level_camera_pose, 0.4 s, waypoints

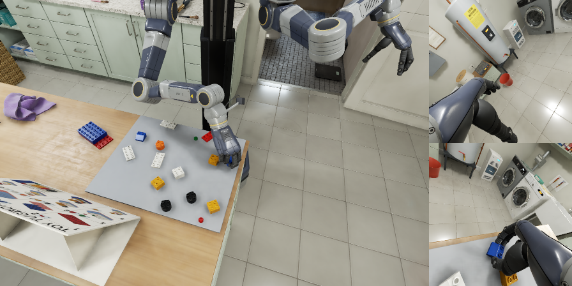R 67 673 499, 0 100 -1, 50 0 -86, 27, tips 15 25 124, 24 66 125, 6 67 125, -10 40 64, -21 39 58. L 605 441 747, 0 100 0, -76 0 65, 96, tips 15 12 123, 21 -106 124, 4 -106 125, -13 -107 122, -28 -104 102. Base. Camera 702, 2 76 65, 100 -2 0
R517668375500600499550500414027t500500500i500500500m500500500r500500500l500500500 L651610437500600500424500565096t500500500i500500500m500500500r500500500l500500500 B500500500

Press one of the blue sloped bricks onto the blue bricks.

R510661376500600499545500411011t502524493i498487497m499488495r500500496l501501497
